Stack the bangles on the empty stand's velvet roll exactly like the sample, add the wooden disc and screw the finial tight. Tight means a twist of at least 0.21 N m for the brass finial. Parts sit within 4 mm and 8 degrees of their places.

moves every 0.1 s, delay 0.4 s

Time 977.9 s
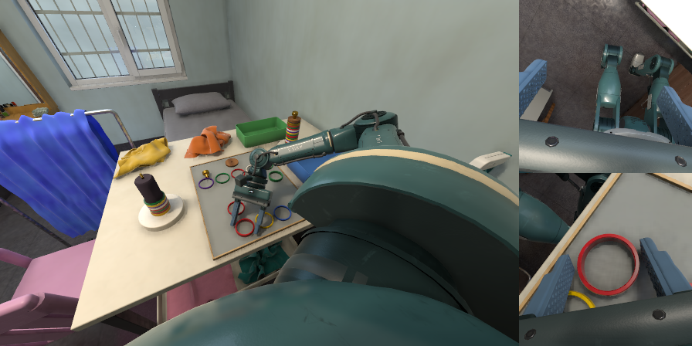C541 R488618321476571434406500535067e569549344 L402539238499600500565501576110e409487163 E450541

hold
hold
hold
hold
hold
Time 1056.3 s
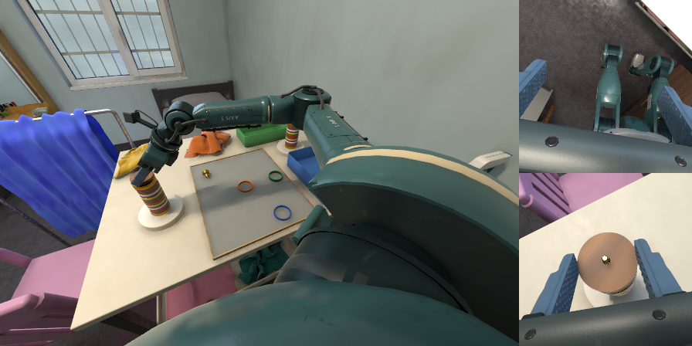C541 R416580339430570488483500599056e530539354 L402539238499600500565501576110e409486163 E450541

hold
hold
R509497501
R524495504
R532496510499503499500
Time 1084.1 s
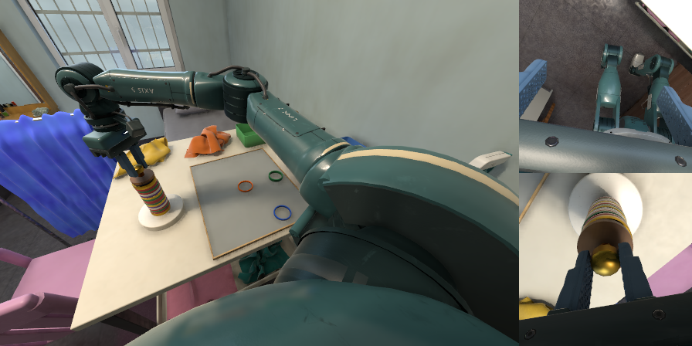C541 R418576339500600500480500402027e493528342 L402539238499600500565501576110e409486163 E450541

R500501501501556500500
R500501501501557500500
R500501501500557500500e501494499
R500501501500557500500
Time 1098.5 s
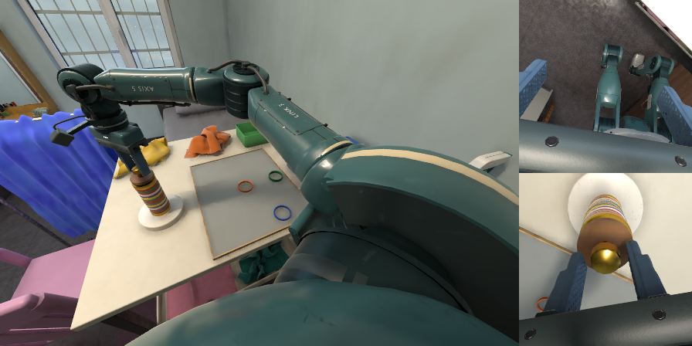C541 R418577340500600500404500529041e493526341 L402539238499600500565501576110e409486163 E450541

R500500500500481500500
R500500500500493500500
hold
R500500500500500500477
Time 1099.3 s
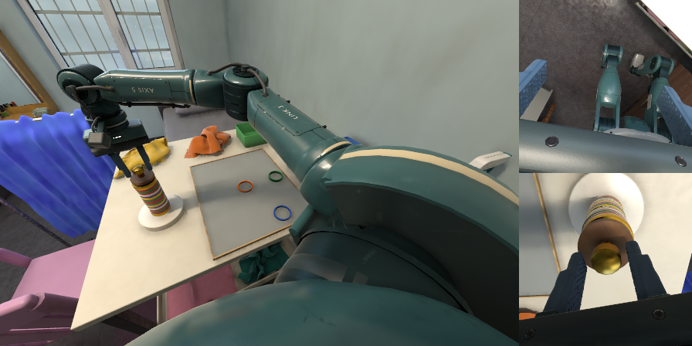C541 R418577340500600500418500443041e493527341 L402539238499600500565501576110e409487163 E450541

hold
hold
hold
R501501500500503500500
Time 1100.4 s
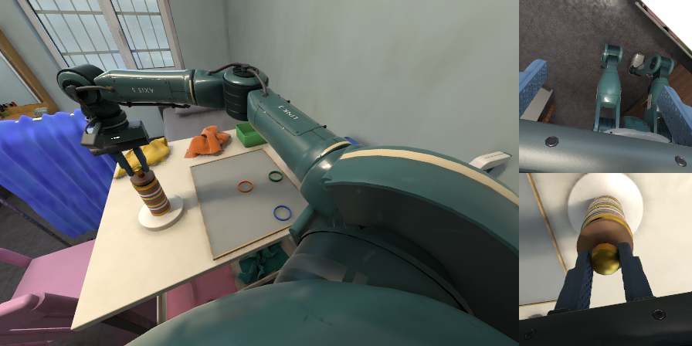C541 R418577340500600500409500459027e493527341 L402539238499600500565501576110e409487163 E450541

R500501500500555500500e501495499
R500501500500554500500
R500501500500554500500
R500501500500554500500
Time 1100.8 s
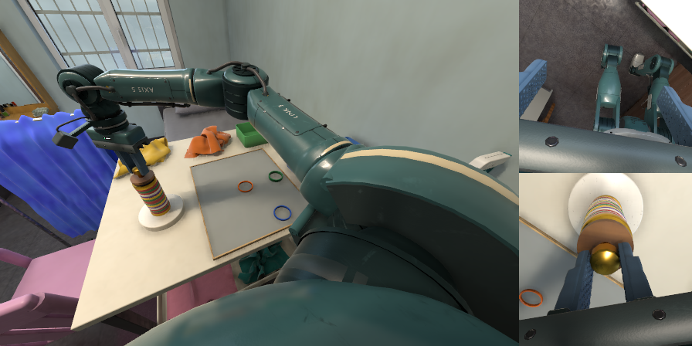C541 R418577340500600500405500532027e493526341 L402539238499600500565501576110e409487163 E450541

R500500501500554500500
R500500501500554500500e500493498
R500500501500554500500
R500500501500554500500
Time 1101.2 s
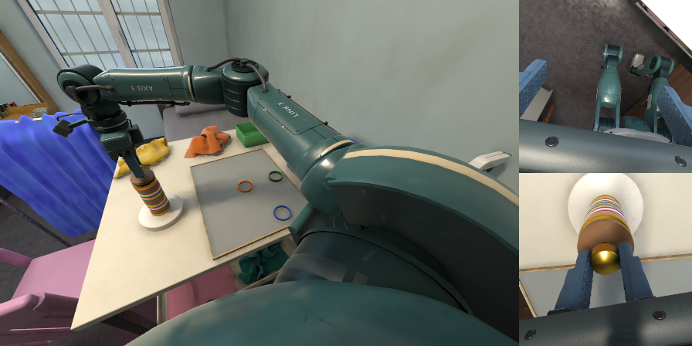C541 R418577340500600500447500585027e493524341 L402539238499600500565501576110e409487163 E450541

R500500501500554500500
R500500501500554500500
R500500501500554500500
R500500501500554500500
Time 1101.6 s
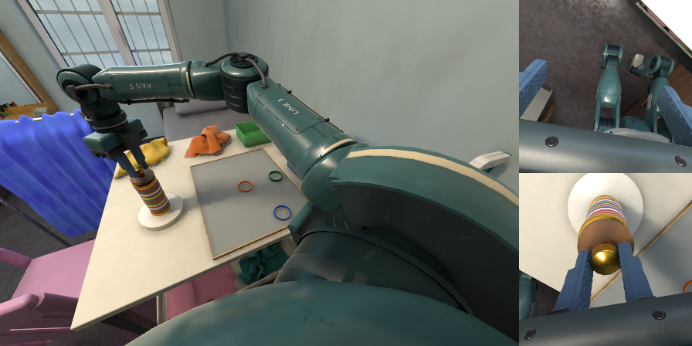C541 R418577339500600500532500595027e493522340 L402539238499600500565501576110e409487163 E450541

R500500501500553500500
R500500501500548500500
R500500501500542500500e499492497
R500500501500537500500
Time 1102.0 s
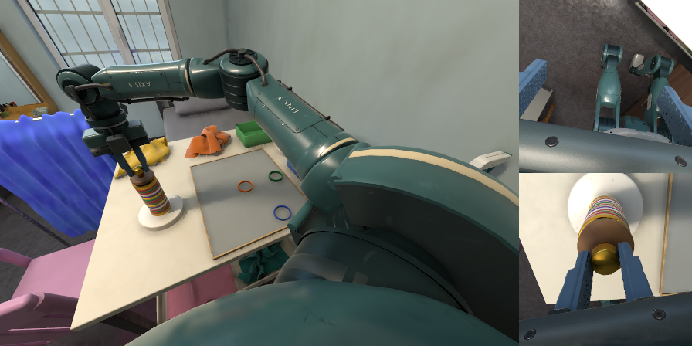C541 R418577339500600500590500544027e493520340 L402539238499600500565501576110e409486163 E450541

R500500501500533500500
R501500501500528500500
R501500501500523500500
R500500501500514499500
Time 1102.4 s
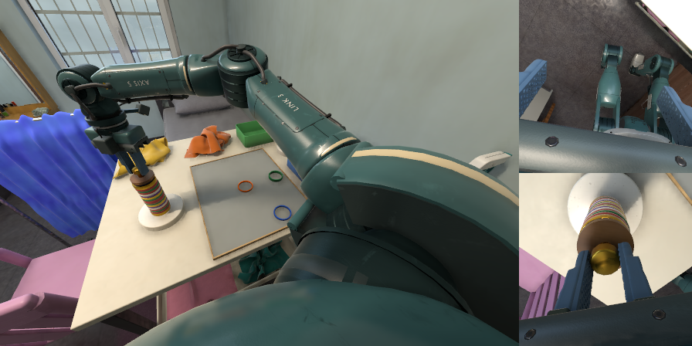C541 R418577339500600500597500477027e493518339 L402539238499600500565501576110e409486163 E450541

R500500500500506499500
hold
hold
R500500500500501500517
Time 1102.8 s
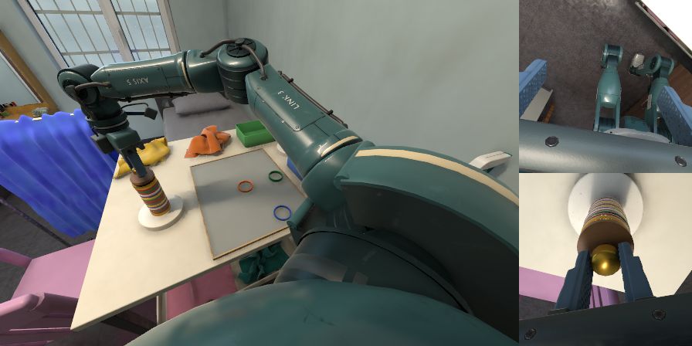C541 R418577340500600500580500440027e493517339 L402539238499600500565501576110e409486163 E450541

hold
hold
hold
R500500500500498500538
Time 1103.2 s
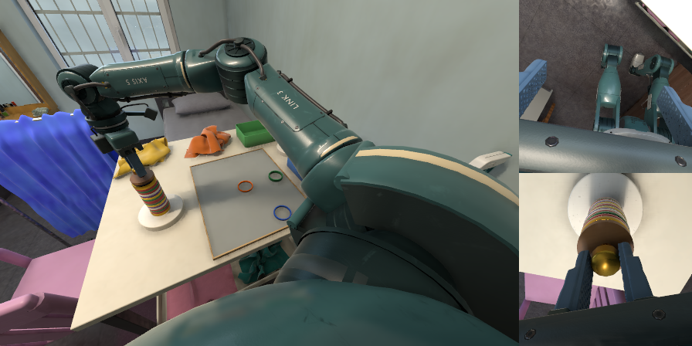C541 R418577340500600500578500437027e493517338 L402539238499600500565501576110e409486163 E450541

R500500500500487500500
R500500500500473500500
R500500500500459500500
R500500500500450500500
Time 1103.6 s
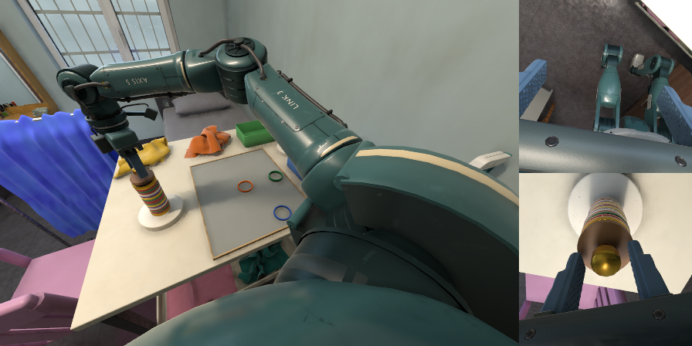C541 R418577340500600500577500436044e493517338 L402539238499600500565501576110e409486163 E450541

R500500500500445500500
R500500500500444500500
R500500500500444500500
R500500500500444500500
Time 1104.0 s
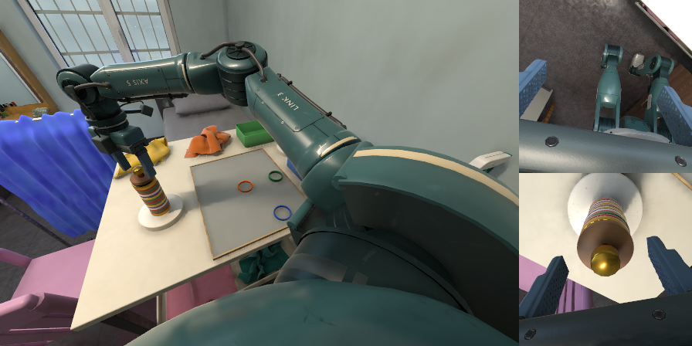C541 R418577340500600500597500477082e493518339 L402539238499600500565501576110e409486163 E450541

R500501500500444500500
R500501501500448501500
R500500500501465505500
R500501500502483510500
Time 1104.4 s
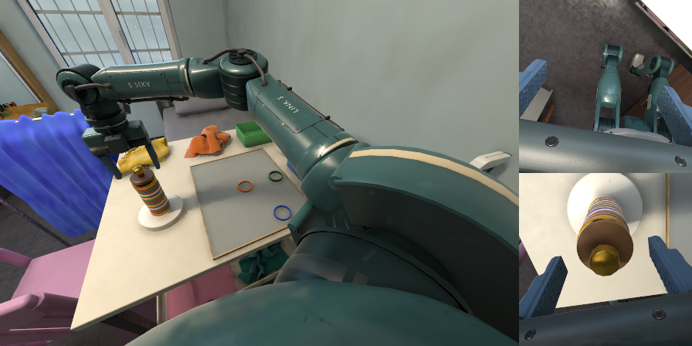C541 R418577340500600500584500555082e493520340 L402539238499600500565501576110e409486163 E450541

R500502500502491514500e525499513
R500502500502492516500
R500503499502492516500
R499503499502492517500
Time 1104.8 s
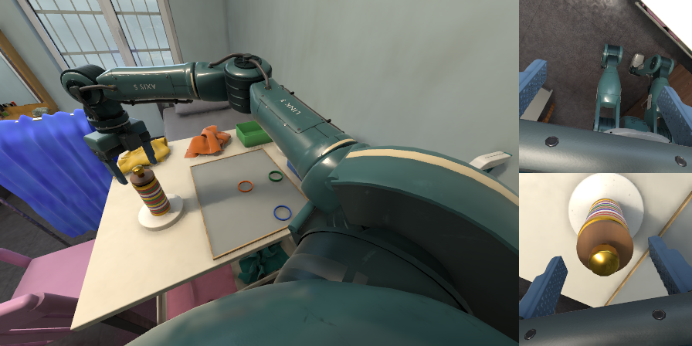C541 R418577340496600501536501593082e495523341 L402539238499600500565501576110e409486163 E450541

R499504500501492517500
R499505500501492517500
R499505500502492516500
R498505499502491517500
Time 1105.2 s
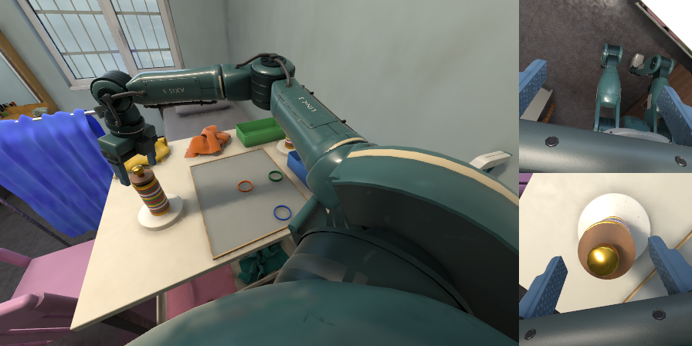C541 R418578339476597502526505597082e506523347 L402539238499600500565501576110e409486163 E450541

R498506499502491517500
R497506500502492517500
R496506500502492517500
R496506499502492516500
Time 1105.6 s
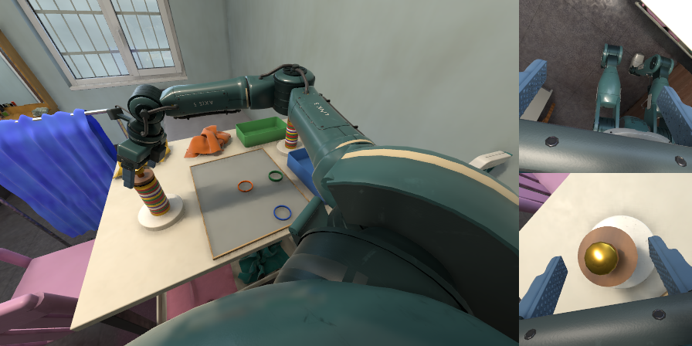C541 R417580339453588500512507599082e518528351 L402539238499600500565501576110e409486163 E450541

R495506499502491516500
R494506499502491516500
R496505500501493514500
R497503500501496511500
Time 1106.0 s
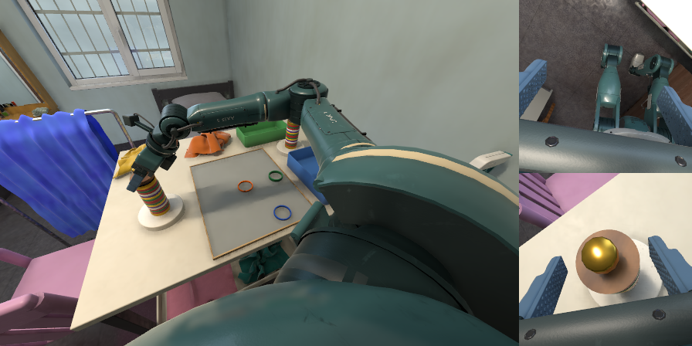C541 R416583339431572494497505600082e527535354 L402539238499600500565501576110e409486163 E450541

R498501500501498506500
R499501499500499502500
hold
R500501500500500500464
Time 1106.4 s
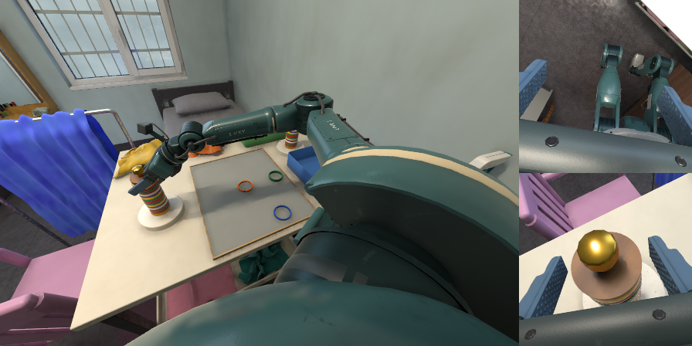C541 R414585338419557487485501599082e532542354 L402539238499600500565501576110e409486163 E450541

hold
hold
hold
hold
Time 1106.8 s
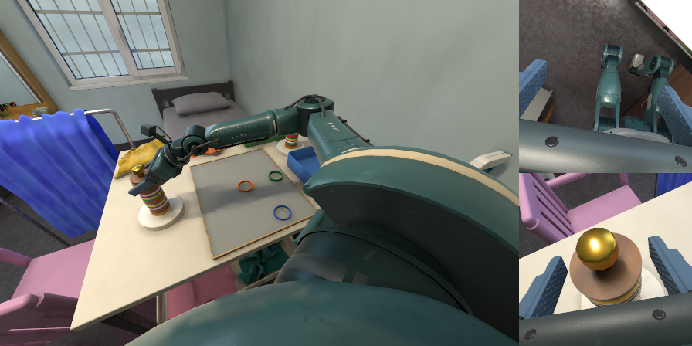C541 R413585339416553486484500599080e533544354 L402539238499600500565501576110e409486163 E450541

hold
hold
hold
R500494499
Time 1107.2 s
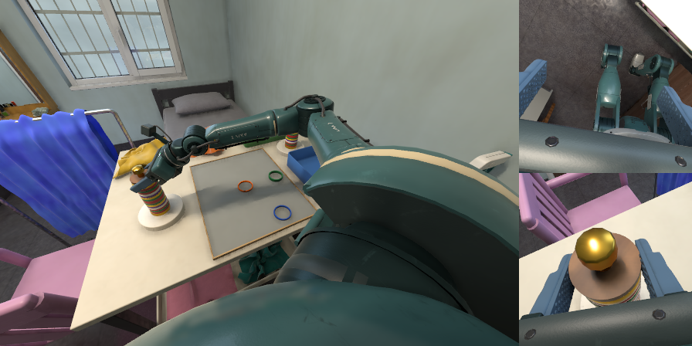C541 R413585339416553486484499599058e533544354 L402539238499600500565501576110e409486163 E450541

R500487499
R500478499e502488501
R501474499
R499467501500500502500
R500469501
R501479501
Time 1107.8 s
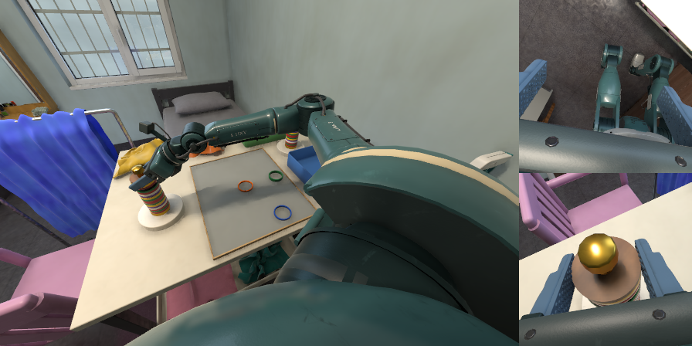C541 R413583338417553486484500599057e534543354 L402539238499600500565501576110e410486163 E450541

hold
hold
hold
hold
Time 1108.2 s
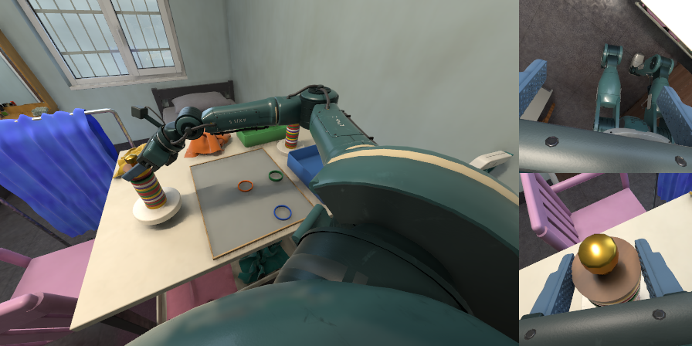C541 R414573338417554486483500599057e534539354 L402539238499600500565501576110e410486163 E450541

R501496499
R507495503500502501500
R518494510500504501500
R530493518500507500500
R538492522500509500500
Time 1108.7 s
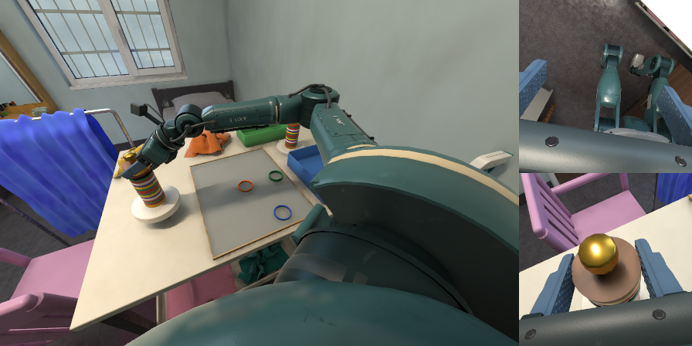C541 R414572338417554486483500599057e534538354 L402539238499600500565501576110e410486163 E450541

R541491524500510501500
R543492525500511501500
R544492526500511500500
R544492525500511500500
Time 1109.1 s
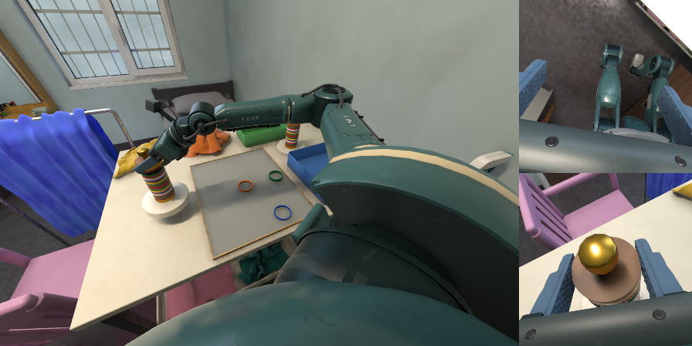C541 R422571344416554492491500600057e542538353 L402539238499600500565501576110e410486163 E450541

R543490525500510501500
R544491524500510501500
R544491523501511501500
R545490522501511500500
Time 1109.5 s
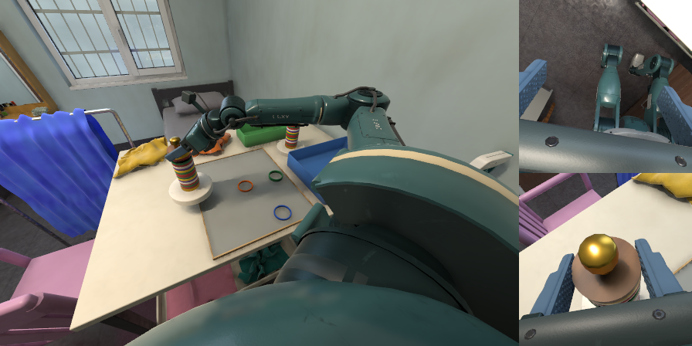C541 R440569355416554506507500600057e559539349 L402539238499600500565501576110e409486163 E450541

R545490521500511500500
R545489520500510501500
R546489520500511501500
R546489520500511500500e525507474 Le500499500
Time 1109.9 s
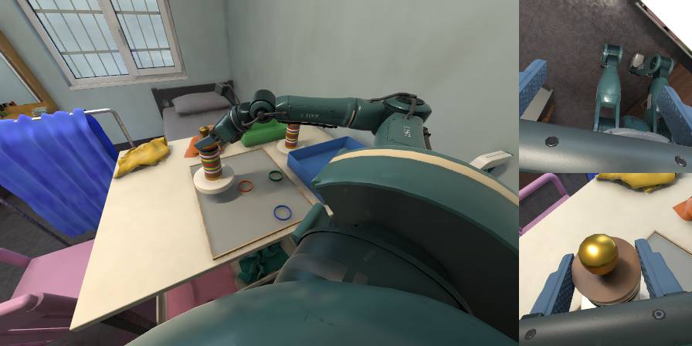C541 R456567364417553517520500598057e576540341 L402539238499600500565501576110e409486163 E450541

R546489519500511500500e522508474
R546489518501510501500e522508472
R547490518501510501500e520507472
R548489518500511500500e517507474
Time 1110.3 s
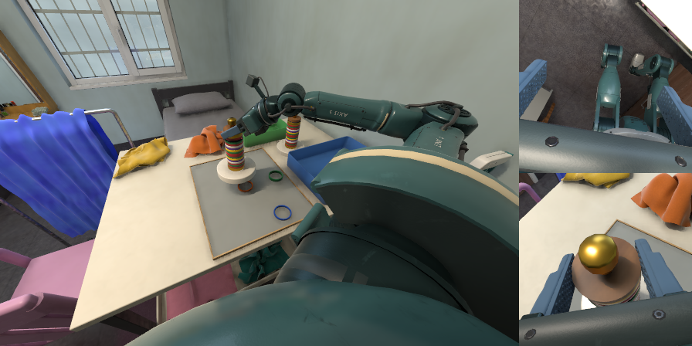C541 R477563374422553532538500593057e589541330 L402539238499600500565501576110e409486163 E450541

R548490517500511500500e513507476
R547491516501511501500
R548492515501511501500
R549494514500511500500
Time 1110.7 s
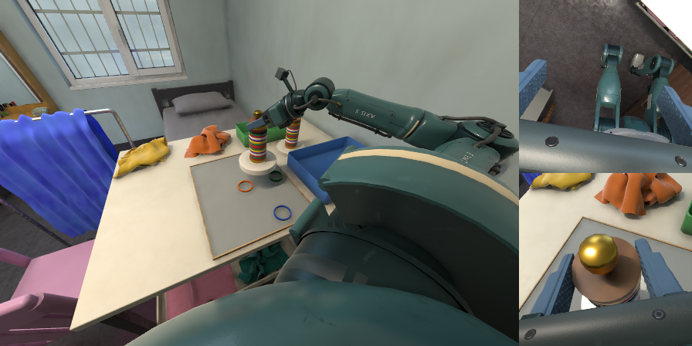C541 R497561383427553543551500586057e598544319 L402539238499600500565501576110e409486163 E450541

R549494513500511500500
R549495513501511500500e506506482
R548495514501511500500e505508484
R548495516501511501500
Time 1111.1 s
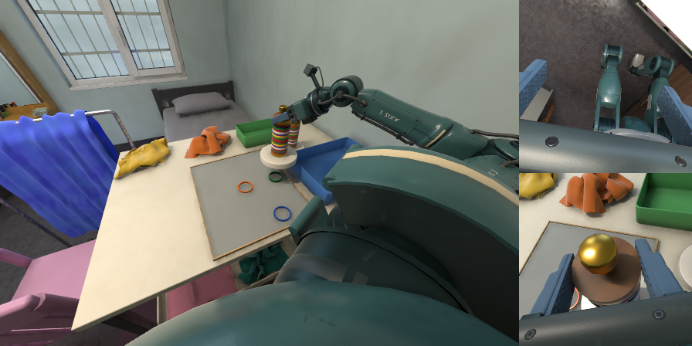C541 R514560389434553553563500578057e603548308 L402540238499600500565501576110e409487163 E450541

R547495518500511501500
R546496521500511500500
R544496525501511500500e499498504
R541496529501512500500e498500507
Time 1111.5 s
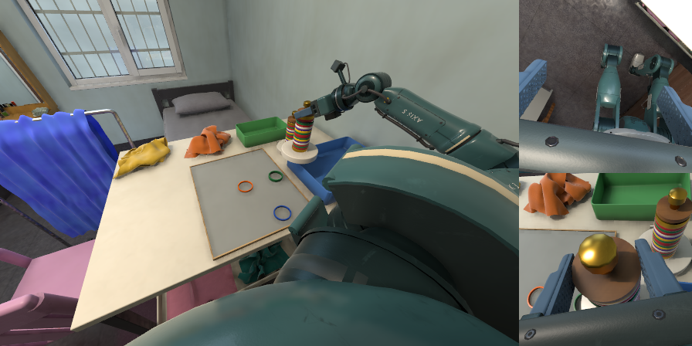C541 R538558397445553564576500565057e606549300 L402539238499600500565501576110e409487163 E450541

R538496531501512500500e496498513
R535496534501511500500e494495518
R532496538501511500500e491495524
R527497540500511500500
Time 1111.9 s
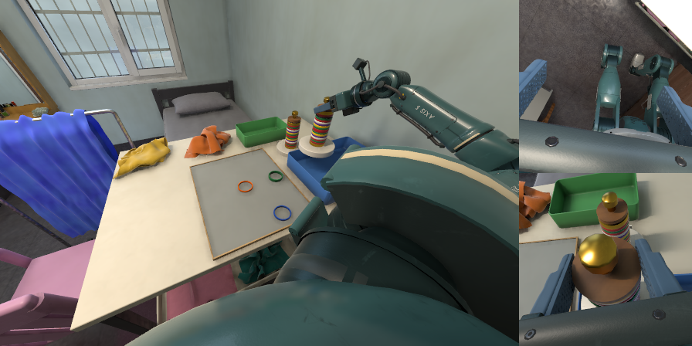C541 R557558407456553572585500552057e607548299 L402539238499600500565501576110e409486163 E450541

R521497543501512501500
R515496545501513500500
R506496547501512500500
R499495547501512500500
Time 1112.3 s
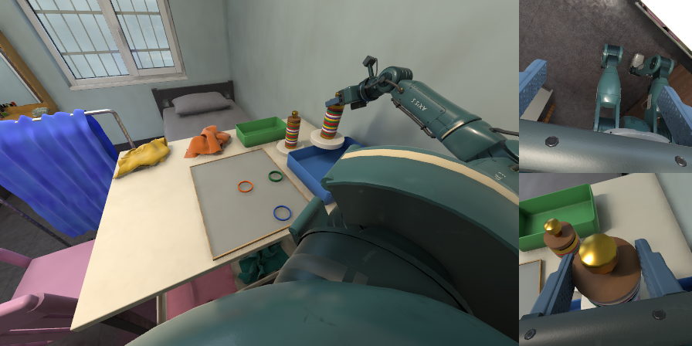C541 R570558421467553578592500540057e604547306 L402539238499600500565501576110e409486163 E450541

R493496547501512500500
R490498545501511500500
R490506538501509500500
R492516526501506500500
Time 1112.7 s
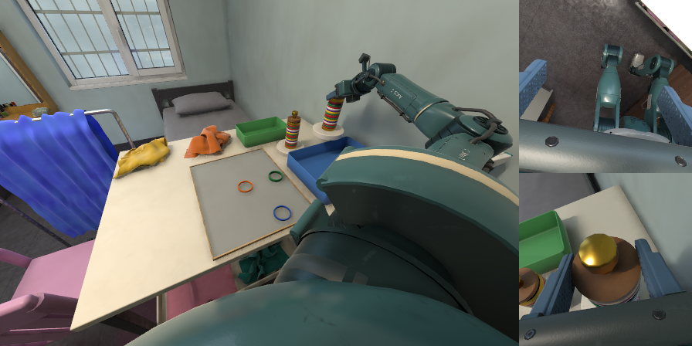C541 R577559440481554582597500523057e596543321 L402539238499600500565501576110e409486163 E450541

R496525513500504500500
R498529504
R499530499
R499529498
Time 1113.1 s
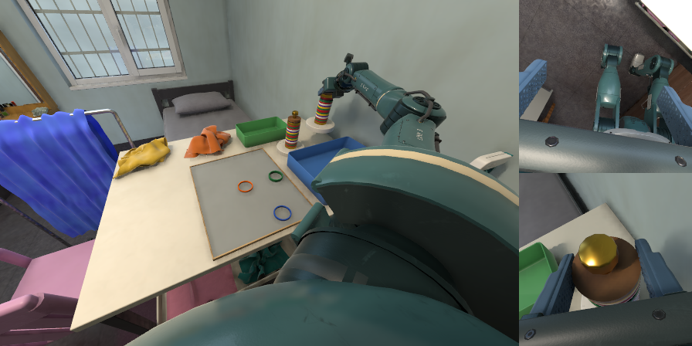C541 R574562461494553585600500506057e580540338 L402539238499600500565501576110e409486163 E450541

R500523498
R500515498
R501507498
R501504498
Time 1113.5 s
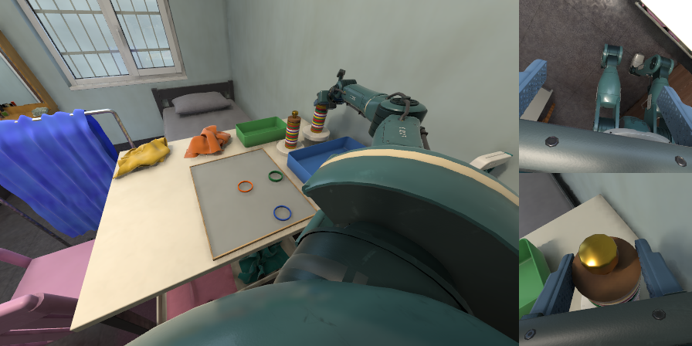C541 R574574463496553585600501504057e575541341 L402539238499600500565501576110e409486163 E450541

R500503499
R500503499
R501504499
hold
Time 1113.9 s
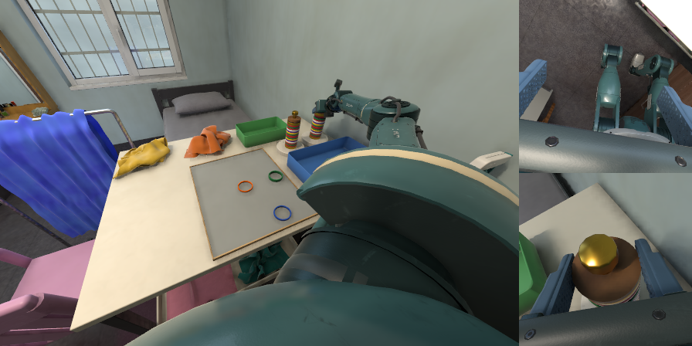C541 R573583463496553584600501504057e574543342 L402539238499600500565501576110e409486163 E450541

hold
hold
R502505499500500499523
hold
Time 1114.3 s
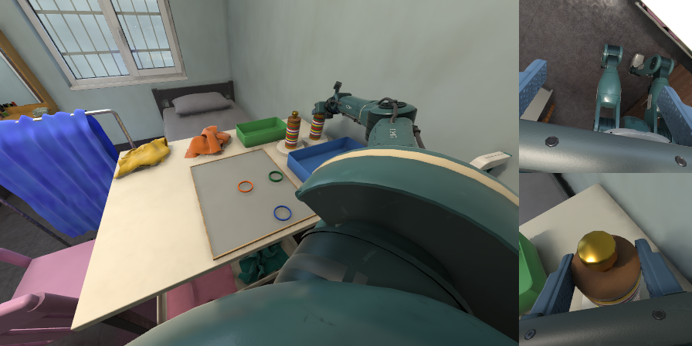C541 R573584464496552585600501504057e573543343 L402539238499600500565501576110e409487163 E450541

hold
R499500500
hold
hold
R500498494
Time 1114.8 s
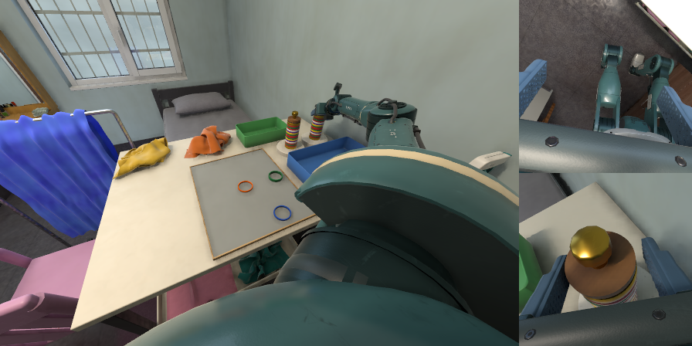C541 R574585464497552585600500504070e573544343 L402539238499600500565501576110e409487163 E450541

R500495482
R501489470
R502483462e542492465
R501476461e538495463
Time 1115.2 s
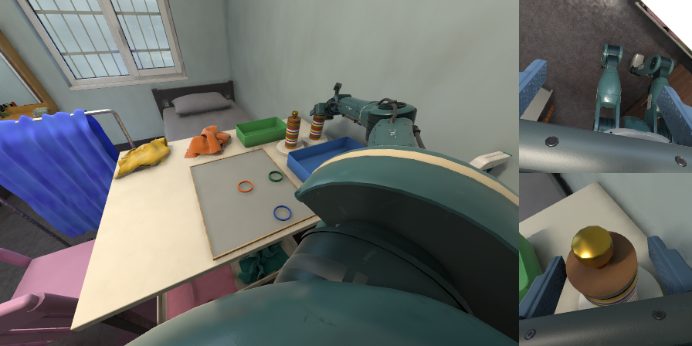C541 R574585464497552585600500504080e573544343 L402539238499600500565501576110e409487163 E450541

R501472463e532499465
R501469465e524496469
R501468467e520496472
R501471471e516497475
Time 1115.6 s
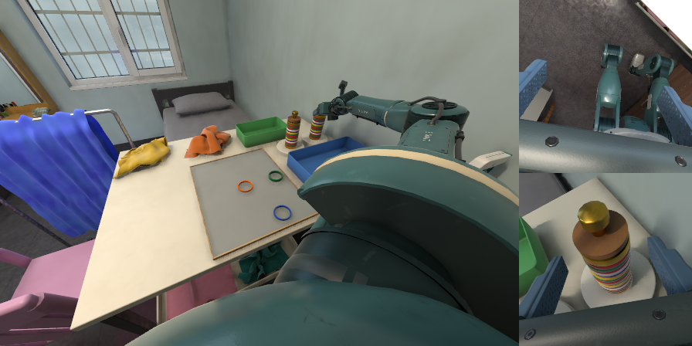C541 R574581453497552585600500504080e587540332 L402539238499600500565501576110e409486163 E450541

R500476478e511499481
R500485486
hold
R500499499
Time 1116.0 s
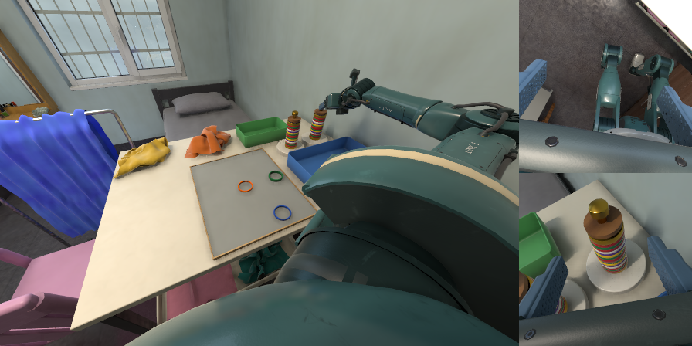C541 R575567436497552585600500504080e598538319 L402539238499600500565501576110e409486163 E450541

hold
hold
hold
hold
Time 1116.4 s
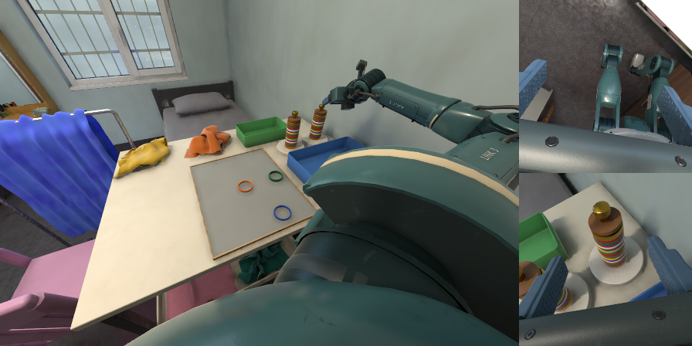C541 R575561431497553585600500504080e601538313 L402539238499600500565501576110e409486163 E450541

hold
hold
hold
hold
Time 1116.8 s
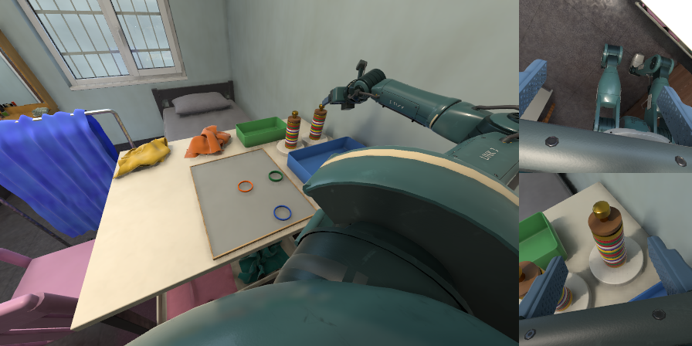C541 R575561431496553585600500504080e601538313 L402539238499600500565501576110e409486163 E450541

hold
hold
hold
hold
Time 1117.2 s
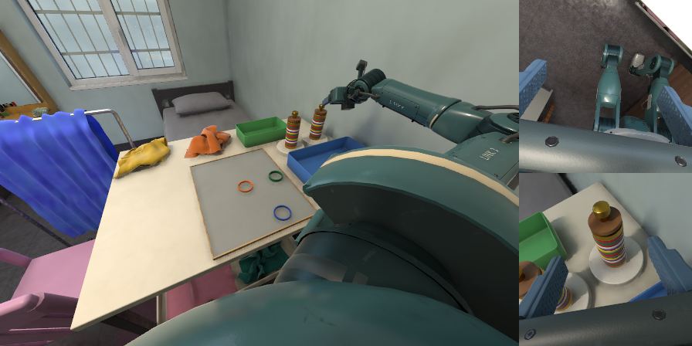C541 R575561431496553585600500504080e601538313 L402539238499600500565501576110e409486163 E450541

done
